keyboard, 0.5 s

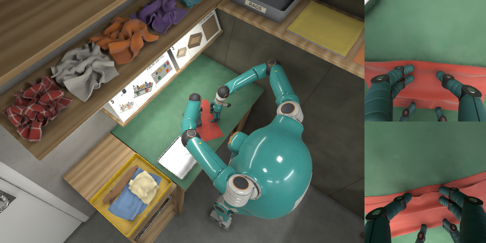R 216 1403 873, -16 98 -9, 16 -6 -99, 54, tips 0 -36 145, 12 35 146, -12 35 146. L 109 1402 834, 9 100 -1, -29 4 96, 44, tips 0 31 145, 12 -30 147, -12 -30 147. Base. Camera 1422, 1 86 51, 100 -1 0

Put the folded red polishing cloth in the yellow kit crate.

R> f2 x16 thumb 0 12 -1 index 0 -9 -1 middle 0 -9 -1 L> f2 x16 thumb 0 -11 -3 index 0 9 -2 middle 0 9 -2
